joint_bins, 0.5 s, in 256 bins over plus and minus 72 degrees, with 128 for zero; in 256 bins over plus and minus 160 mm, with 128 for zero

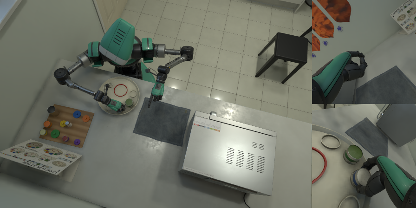R joints 127 51 -94 112 106 -55 -10, 539 -55 37, 0 1 -100, 35 94 1, 47, tips 15 15 124, 24 78 125, 6 78 125, -10 42 56, -22 42 51. L joints 140 77 -82 121 83 -56 30, 589 213 237, 43 -17 -88, -82 33 -47, 0, tips 33 -78 95, 29 -110 121, 5 -40 64, -10 -38 59, -22 -38 54. Torso joints 52. Base. Camera 1110 189 1522, -36 3 -93, 9 100 0

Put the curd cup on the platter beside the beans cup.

130 128 129 127 130 126 128 154 127 100 133 129 145 130 128 145 131 128 128 128 128 128 128 128 128 128 128 128 128 128 0 128 128 128 128 128 128 128 128 128 128 128 128 128 128 128 128 128 128 128
